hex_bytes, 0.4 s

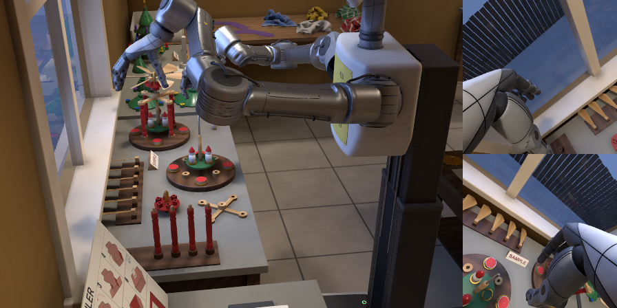R -139 720 1814, -1 99 11, -100 -2 9, 31, tips 13 17 134, 17 81 136, 6 47 80, -11 43 71. L -251 526 1422, 0 100 0, 100 0 3, 104, tips 9 10 133, 25 -112 135, 6 -113 135, -11 -113 131. Base. Camera 1015, -1 47 89, 100 2 0

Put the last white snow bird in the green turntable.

36E77682380F94B7E1BCF7FE7EC8017FF823805800800800800800800800800800800800800000800800800800800800800800800800800800800800800
